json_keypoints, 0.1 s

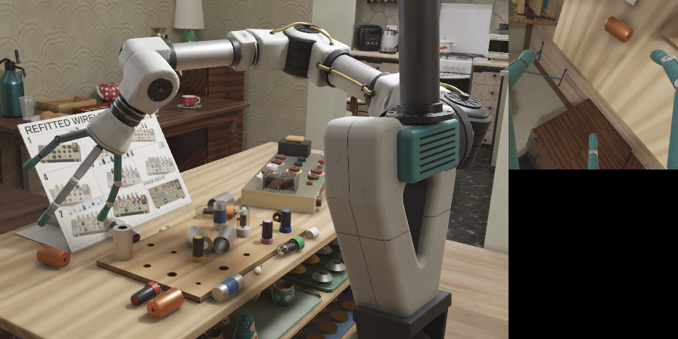R 622 195 173, 45 41 -79, -83 -14 -54, 175, tips 0 -96 199, 83 48 200, -83 48 200. Base. Camera -347 737 548, 64 -72 -28, -74 -67 3
{"arm": {"points": [568.2, 145.5, 268.4, 703.2, 207.8, 225.9, 541.4, 181.3, 120.4], "thumb": [0.0, -96.4, 199.5], "index": [83.3, 48.0, 199.6], "middle": [-83.3, 48.0, 199.6]}, "base": [0.0, 0.0, 0.000]}

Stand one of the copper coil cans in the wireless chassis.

{"arm": {"points": [588.7, 137.2, 274.8, 732.5, 186.5, 246.3, 586.5, 154.4, 121.2], "thumb": [0.0, -96.2, 199.6], "index": [83.2, 48.0, 199.6], "middle": [-83.2, 47.9, 199.6]}, "base": [-0.1, 0.0, 0.000]}
